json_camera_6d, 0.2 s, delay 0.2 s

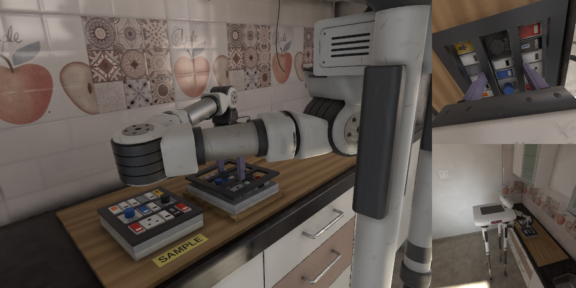R 45 85 839, 11 95 29, 65 15 -74, 76. Base. Camera 1219, -7 -96 -27
{"arm": {"position": [0.045, 0.085, 0.839], "rotation": [0.748, -0.272, 0.606, 0.655, 0.148, -0.741], "gripper": 0.076}, "base": [0.000, 0.000, 0.000]}

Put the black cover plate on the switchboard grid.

{"arm": {"position": [0.046, 0.093, 0.842], "rotation": [0.747, -0.286, 0.601, 0.654, 0.152, -0.741], "gripper": 0.064}, "base": [0.000, 0.000, 0.000]}
